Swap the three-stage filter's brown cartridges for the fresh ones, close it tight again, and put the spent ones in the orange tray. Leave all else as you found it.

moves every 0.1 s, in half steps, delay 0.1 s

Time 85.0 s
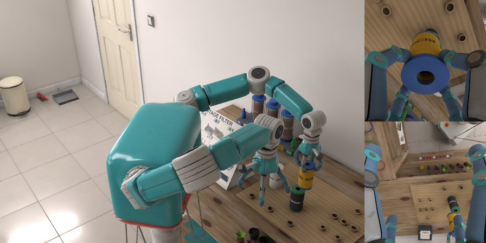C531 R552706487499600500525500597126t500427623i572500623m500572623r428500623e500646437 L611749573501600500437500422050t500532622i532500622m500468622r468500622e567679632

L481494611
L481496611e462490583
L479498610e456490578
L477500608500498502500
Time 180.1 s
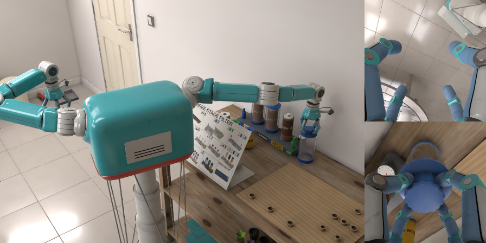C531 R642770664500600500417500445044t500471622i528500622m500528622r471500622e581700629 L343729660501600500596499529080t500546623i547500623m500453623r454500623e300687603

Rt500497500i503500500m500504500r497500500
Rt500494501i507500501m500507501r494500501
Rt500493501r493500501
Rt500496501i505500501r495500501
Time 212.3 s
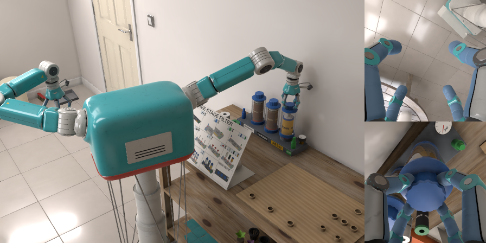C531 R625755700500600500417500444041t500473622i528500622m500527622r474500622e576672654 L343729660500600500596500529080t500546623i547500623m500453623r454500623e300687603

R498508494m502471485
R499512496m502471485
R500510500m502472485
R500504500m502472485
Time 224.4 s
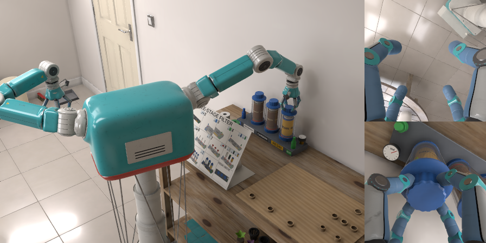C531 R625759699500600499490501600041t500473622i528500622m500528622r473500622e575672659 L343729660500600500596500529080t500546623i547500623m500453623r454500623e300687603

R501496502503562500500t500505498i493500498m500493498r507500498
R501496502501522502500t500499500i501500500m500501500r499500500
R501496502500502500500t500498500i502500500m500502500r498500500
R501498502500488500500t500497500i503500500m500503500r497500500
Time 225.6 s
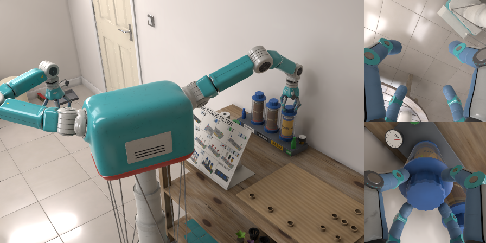C531 R625759700500600500424500565057t500464623i535500623m500535623r465500623e576672658 L343729660500600500596500529080t500546623i547500623m500453623r454500623e300687603

R500498500500404500500
R499498498499404498500
R500498497499402498500e504506489
R502498499500410500500t500503500i496500500m500497500r503500500
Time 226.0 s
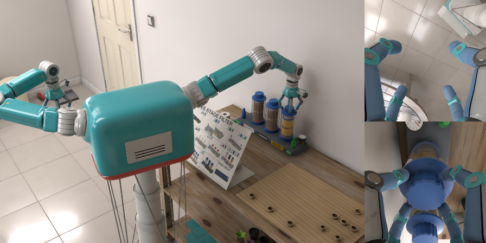C531 R625759699500600499400500498057t500464623i535500623m500535623r465500623e576673657 L343729660500600500596500529080t500546623i547500623m500453623r454500623e300687603

R500498500500444500500t500504500m500496500r504500500
R502498499500480500500t500504500i496500500r504500500
R500498500t500504500i496500500m500496500r504500500
R500498500500508500500t500504500i496500500m500496500r504500500
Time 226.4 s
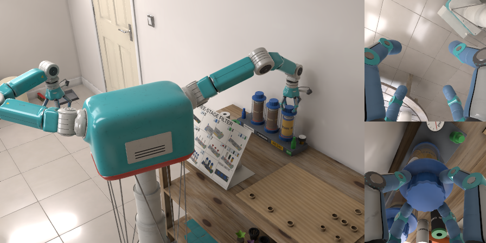C531 R625759700500600500407500464050t500468623i532500623m500532623r469500623e576674656 L343729660500600500596500529080t500546623i547500623m500453623r454500623e300687603

R500498500500530500500t500504500i496500500m500496500r504500500
R500498500500552500500t500502499i495500499m500495499r504500499
R500498500500576500500t500515494i477500490m500477490r523500490
R500498500501594502500t500526486i462500477m500462477r537500477
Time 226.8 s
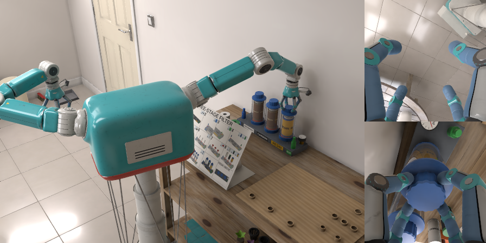C531 R625759699500600499400500492045t500472623i529500623m500530623r471500623e576673657 L343729660500600500596500529080t500546623i547500623m500453623r454500623e300687603

R500498500503602500500t500529484i459500473m500459473r540500474
R500496500502604499500t500527485i461500475m500461475r538500476
R500496500500606500500t500525486r537500477
R498496501501604502500t500525487i462500477m500462477r536500478
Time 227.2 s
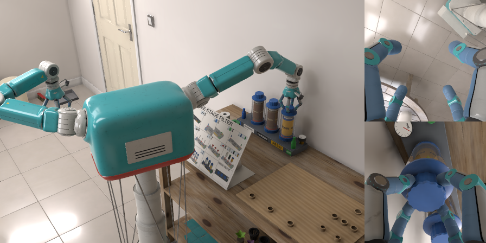C531 R625759699500600500423500564041t500474622i528500622m500528622r473500622e575672659 L343729660500600500596500529080t500546623i547500623m500453623r454500623e300687603

R498496501501602502500t500524487i463500477r535500478e500500500
R498496501500604500500
R500496503500606500500m500463478r535500479
R500496503502598499500t500518491i471500485m500470485r528500486
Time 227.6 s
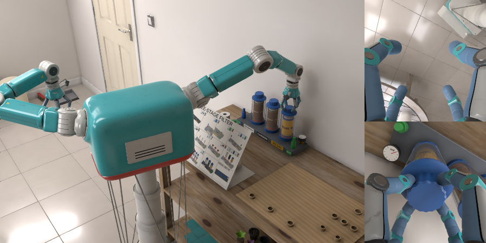C531 R625760699500600499491501600041t500474621i528500622m500528622r473500622e575672659 L343728660500600500596500529080t500546623i547500623m500453623r454500623e300687603

R500496503502560499500t500507498i489500497m500489497r510500497
R500496503503522500500t500499500i501500500m500501500r499500500
R501496502500502500500t500498500i502500500m500502500r499500500
R501498502500488500500t500498500i503500500m500503500r498500500
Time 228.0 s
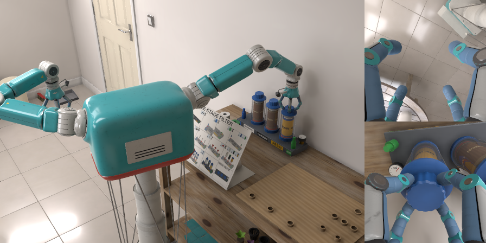C531 R625759699500600500528500596045t500471622i529500623m500530623r471500622e575672660 L343729660500600500596500529080t500546623i547500623m500453623r454500623e300687603

R501498502500454500500t500497500i503500500m500504500r497500500
R500498500500422500500i503500500m500503500
R500498497500406500500
R500498497499404498500
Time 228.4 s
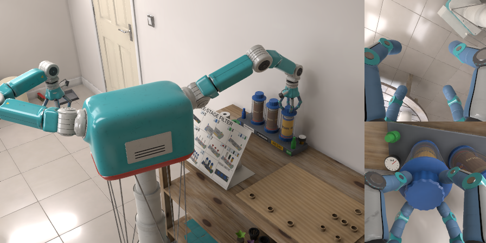C531 R625759700500600500487500599052t500468622i533500623m500533623r468500623e575672659 L343729660500600500596500529080t500546623i547500623m500453623r454500623e300687603

R502498499499406498500t500499500i501500500m500501500r498500500e504504489
R500498500500406500500t500498500i502500500r497500500
R500498500500404500500t500497500m500502500
R500498497499404498500t500498501
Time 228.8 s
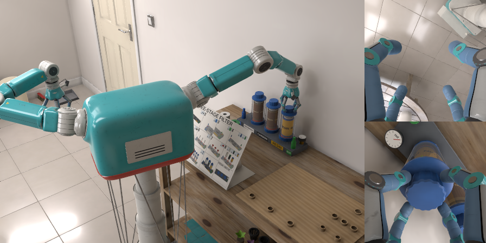C531 R625759700500600500425500566054t500467622i534500623m500534623r466500623e576673658 L343729660500600500596500529080t500546623i547500623m500453623r454500623e300687603

R499498498500404500500
R499498498500404500500t500499501m500501501
R502498499500406500500
R502498499499412498500
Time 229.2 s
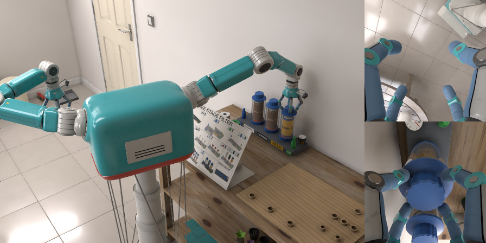C531 R625759699500600500400500499058t500465623i535500623m500536623r465500623e576673657 L343729660500600500596500529080t500546623i547500623m500453623r454500623e300687603

R500498500500444500500r499500501
R500498500500480500500
hold
hold
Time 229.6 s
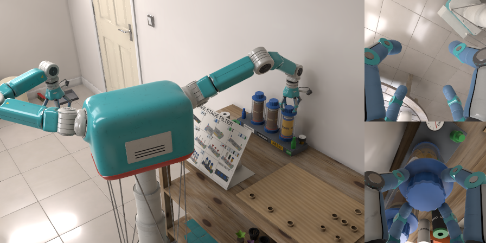C531 R625759700500600500406500465058t500464623i535500623m500536623r464500623e576673657 L343729660500600500596500529080t500546623i547500623m500453623r454500623e300687603

Rt500505500i497500501m500495500r505500500
Ri496500501m500494500r506500500
R500498497500502500500t500505500i495500501m500494500r506500500
R500498497500508500500t500505500i494500500m500494500r506500500
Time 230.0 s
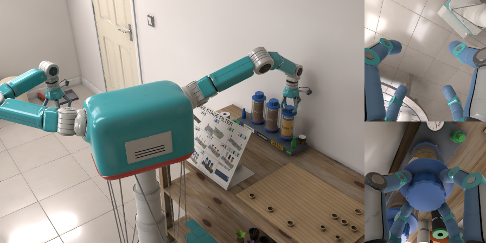C531 R625759700500600500406500466049t500469623i532500624m500531623r469500624e576673657 L343729660500600500596500529080t500546623i547500623m500453623r454500623e300687603

R500498500500528500500t500504499i494500498m500494498r506500498
R500498500500552500500t500513495i481500492m500481492r519500492
R500498500500576500500t500518492i475500488m500474488r526500488e500502497
R500496500503594500500t500518492i475500488m500474488
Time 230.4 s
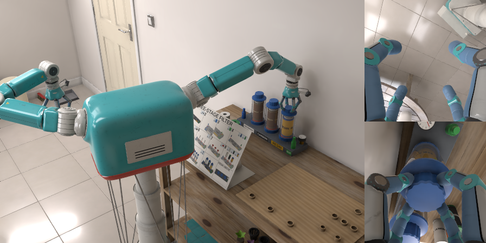C531 R625760699500600499400500502042t500473622i528500622m500528622r473500622e576673657 L343729660500600500596500529080t500546623i547500623m500453623r454500623e300687603

R500496500503602500500t500519491i473500487m500472486r528500486
R500496500500602500500t500520491i472500486m500471486r528500486
R500494500500604500500m500471485r529500485
R500494500501602502500i471500486
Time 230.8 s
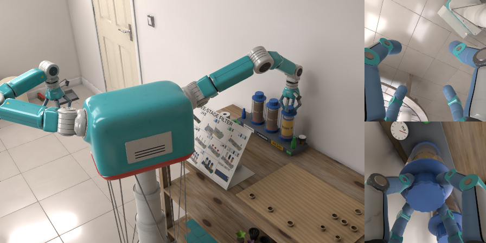C531 R625760699500600500430501572041t500473622i527500622m500527622r473500622e576672658 L343729660500600500596500529080t500546623i547500623m500453623r454500623e300687603

R501494502501604502500
R501494502500604500500
R500494500502604499500
R501494502503596500500t500515493i478500490m500477490r522500490
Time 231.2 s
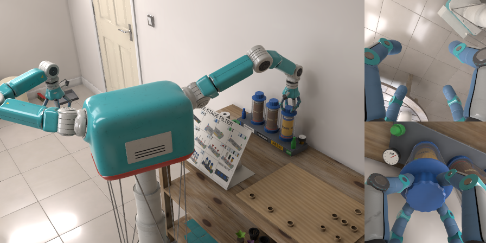C531 R625760699500600499501501600041t500473622i527500622m500527622r473500622e575672660 L343729660500600500596500529080t500546623i547500623m500453623r454500623e300687603

R501494502501560502500t500505499i492500498m500492498r508500498
R501494502500524500500t500499500i501500500m500501500r499500500
R501494502502502499500t500498500i502500500m500502500r498500500
R500496500502488499500t500497500i503500500m500503500r497500500
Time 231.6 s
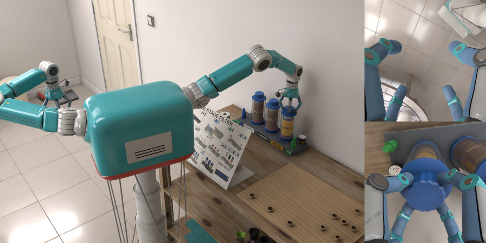C531 R625760699500600500528500596046t500470623i530500623m500529623r471500623e575672660 L343729660500600500596500529080t500546623i547500623m500453623r454500623e300687603

R500496500500454500500t500497500i503500500m500504500r497500500e504504492
R502498499499422498500t500495500i505500500m500505500r495500500
R500498497499408498500t500496500m500505500
R500498497498406501500
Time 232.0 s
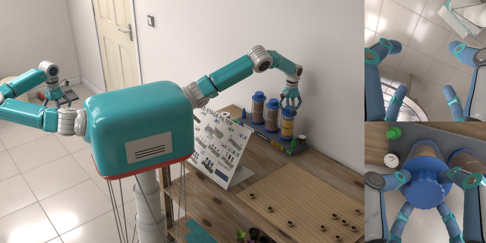C531 R625760700501600500479500598055t500465623i534500623m500534623r466500623e575672659 L343729660500600500596500529080t500546623i547500623m500453623r454500623e300687603

R499498498498404501500r498500500
R499500498500404500500
R502498499500406500500
R502498499499404498500
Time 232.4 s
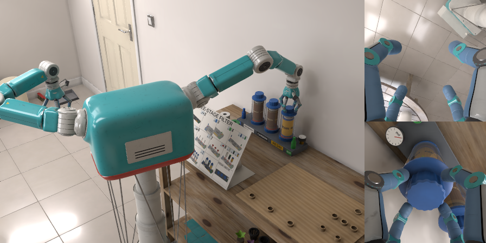C531 R625760699500600500419500559058t500464623i535500623m500535623r465500623e576673659 L343729660500600500596500529080t500546623i547500623m500453623r454500623e300687603

R500498500499406498500e503504490
R499498498500406500500
R499498498500404500500
R502498499500412500500t500504500i496500500m500496500r504500500
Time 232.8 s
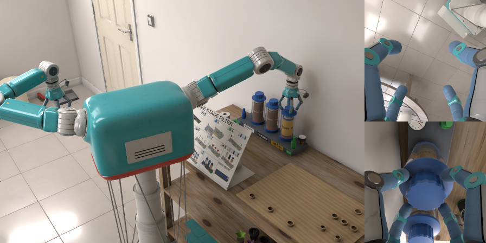C531 R625760699500600500400500491058t500464623i535500623m500535623r465500623e576673657 L343729660500600500596500529080t500546623i547500623m500453623r454500623e300687603

R500498500500444500500r505500500
Rt500505500i496500500m500495500
Rt500505500i496500500m500496500r505500500
R502498499500508500500t500504500i496500500m500496500r504500500
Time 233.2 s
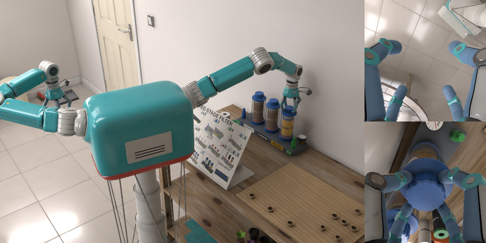C531 R625760700500600500406500467047t500470623i531500623m500531623r470500623e576673657 L343729660500600500596500529080t500546623i547500623m500453623r454500623e300687603

R502498499500530500500t500501500i498500500m500498500r501500500
R500498500500552500500t500512495i482500493m500481493r518500493
R500500500500576500500t500524488i466500482m500465481r534500481
R500498500502594499500t500529484i461500475m500460474r540500474
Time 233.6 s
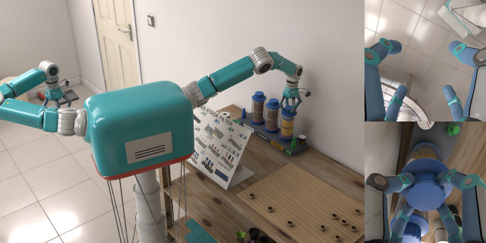C531 R625760699500600499400500504041t500473622i528500622m500528622r473500622e576673658 L343729660500600500596500529080t500546623i547500623m500453623r454500623e300687603

R500496500503602500500t500526486i463500477m500463477r537500477
R500496500501602502500i464500478m500464478r535500478e500500500
R500496500500602500500t500524488i466500480m500465480r534500480
R500496500500602500500i466500481m500466481r533500481
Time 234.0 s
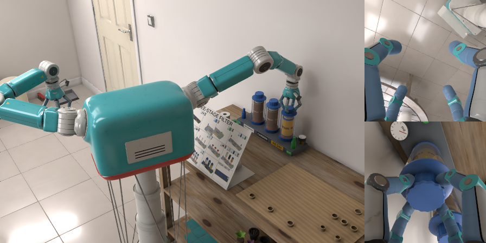C531 R625760699500600499431501572041t500474622i527500622m500528622r473500622e576673658 L343728660500600500596500529080t500546623i547500623m500453623r454500623e300687603

R500496500501602502500t500523488i467500481
R501496502503604500500
R501496502502602499500t500522489i468500482m500467482r532500482
R501496502500596500500t500517493i474500488m500474488r525500488
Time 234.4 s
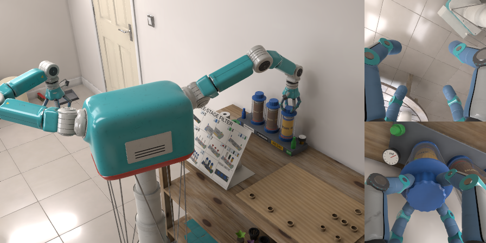C531 R625760699500600500501500600041t500474622i527500622m500528622r473500622e575672660 L343729660500600500596500529080t500546623i547500623m500453623r454500623e300687603

R501496502500560500500t500506498i491500497m500490497r509500497
R501496502502524499500t500499500i501500500m500501500r499500500
R501496502502502499500t500498500i502500500m500502500r498500500
R501496502500488500500t500498500i503500500m500503500r498500500
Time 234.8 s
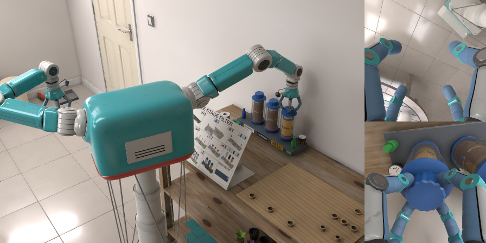C531 R625760699500600500528500596045t500471622i530500622m500530623r471500622e575672660 L343729660500600500596500529080t500546623i547500623m500453623r454500623e300687603

R501498502500456500500t500497500i503500500m500504500r497500500
R502498499500422500500t500495500i504500500m500505500r494500500e504504492
R500498497500408500500t500495500i504500500
R500498497500408500500i503500501
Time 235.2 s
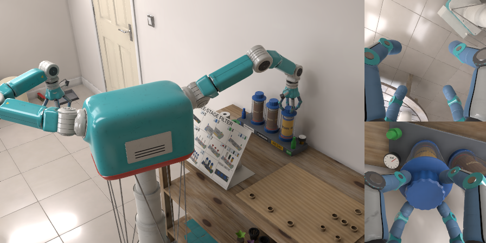C531 R625760700500600500479500598055t500465622i534500622m500534623r466500623e575672659 L343729660500600500596500529080t500546623i547500623m500453623r454500623e300687603

R500498497499408498500t500499501
R500498500499406498500r499500501
R499498498500406500500
R499498498500406500500m500501501
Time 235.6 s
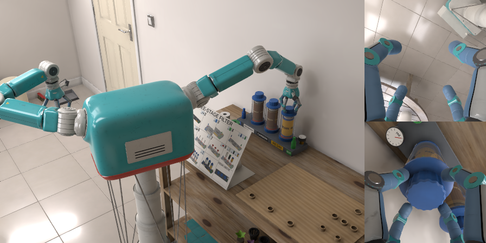C531 R625760700500600500420500560057t500464623i535500623m500535623r464500623e576672658 L343729660500600500596500529080t500546623i547500623m500453623r454500623e300687603

R502498499500406500500e504506492
R502498499499406498500
R500498500499406498500
R499498498500412500500t500505500i495500500m500495500r505500500
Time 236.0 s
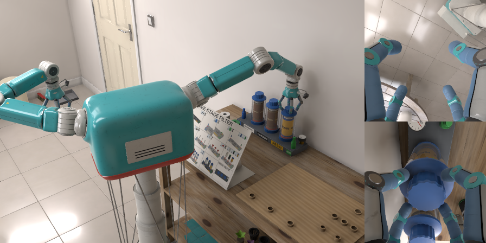C531 R625760700500600500400500494058t500464623i535500623m500536623r464500623e576673657 L343729660500600500596500529080t500546623i547500623m500453623r454500623e300687603

R499498498500444500500t500506500m500494500r506500500
R500498500500480500500t500506500i494500500m500494500r506500500
R500498500500500500500t500505500i494500500m500494500r506500500
R500498500500510500500t500505498i493500498m500493498r507500498
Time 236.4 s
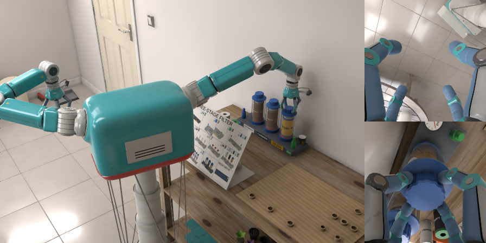C531 R625760699500600500405500470046t500471624i530500623m500530624r470500624e576673657 L343729660500600500596500529080t500546623i547500623m500453623r454500623e300687603

R500498500500528500500t500514494i480500492m500480492r520500492
R500498500500552500500t500522489i470500484m500469484r530500484
R500498500500576500500t500520491i471500486m500471486r528500486
R500496500501592502500i472500486r527500487
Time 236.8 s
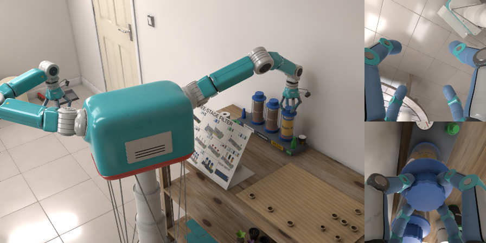C531 R625760699500600499400500507041t500473622i528500622m500528623r473500622e576673658 L343729660500600500596500529080t500546623i547500623m500453623r454500623e300687603

R500496500503598500500
R500496500500600500500e500500500
R500496500500602500500
R500496500501602502500
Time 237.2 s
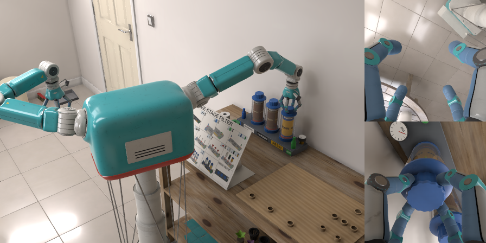C531 R625760699500600499431501573041t500473622i528500622m500528623r473500622e576673658 L343729660500600500596500529080t500546623i547500623m500453623r454500623e300687603

R500496500503602500500
R501496502500600500500
R501496502500602500500
R501496502502594499500
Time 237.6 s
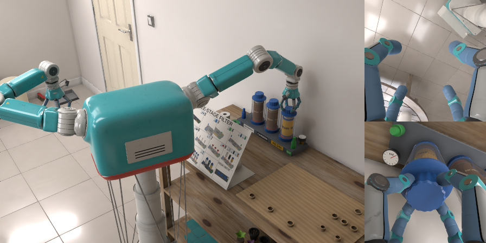C531 R625760699500600499501501600041t500473622i528500622m500528623r473500622e575672660 L343729660500600500596500529080t500546623i547500623m500453623r454500623e300687603

R501496502502558499500
R501496502501520502500
hold
R501496502502500499500
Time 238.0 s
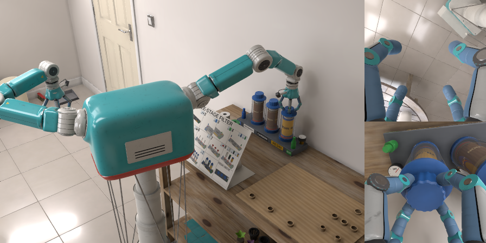C531 R625761699499600499528501596041t500473622i528500622m500528623r473500622e575672660 L343729660500600500596500529080t500546623i547500623m500453623r454500623e300687603

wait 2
Rt500515494i478500491m500478491r521500491
Rt500505499i492500498m500492498r507500498
R501496502500498500500t500499500i501500500m500501500r499500500
R501496502500488500500t500498500i502500500m500502500r498500500
R501496502500450500500t500497500i503500500m500503500r497500500
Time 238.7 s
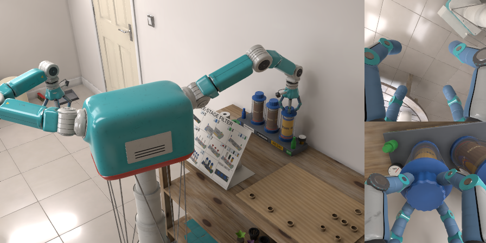C531 R625760699500600499527501596045t500471623i529500623m500529623r471500623e575672660 L343729660500600500596500529080t500546623i547500623m500453623r454500623e300687603

R502498499500414500500t500497500i504500500m500504500r497500500e503504490
R500498497500400500500t500495500i505500500m500505500r495500500
R499498498500398500500m500504500
R500498497499396498500m500503500
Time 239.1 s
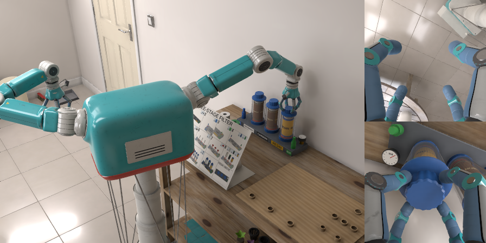C531 R625760700500600500465500594054t500466623i534500623m500533623r467500623e575673659 L343729660500600500596500529080t500546623i547500623m500453623r454500623e300687603

R502498499499396498500r498500500
R500498500500396500500i501500500
R499498498500404500500t500504500i496500500m500496500r504500500
R500498497500438500500t500505500i495500500m500495500
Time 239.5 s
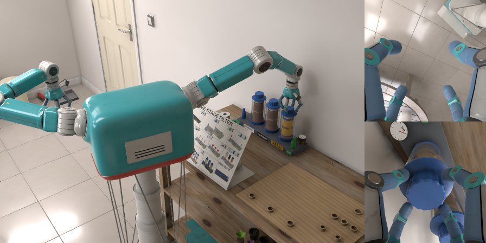C531 R625760700500600500409500543058t500464623i535500623m500535623r465500623e576673658 L343729660500600500596500529080t500546623i547500623m500453623r454500623e300687603

Rt500505500m500495500r504500500
R500498500500500500500t500505500i495500500m500495500r504500500
R500498500500508500500t500504500i495500500m500495500r504500500
R500498500500520500500t500501500i499500500m500499500r502500500
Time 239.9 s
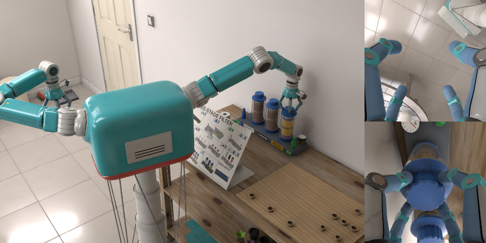C531 R625760699500600500404500527046t500471623i530500623m500530623r470500623e576673658 L343729660500600500596500529080t500546623i547500623m500453623r454500623e300687603

R500498500500536500500t500511495i483500493m500482493r516500494
R500500500500556500500t500522489i468500483m500468483r531500484e500502497
R500498500502570499500t500526486i463500478m500463477r535500479
R500496500502572499500t500524488i465500480m500464479r533500481
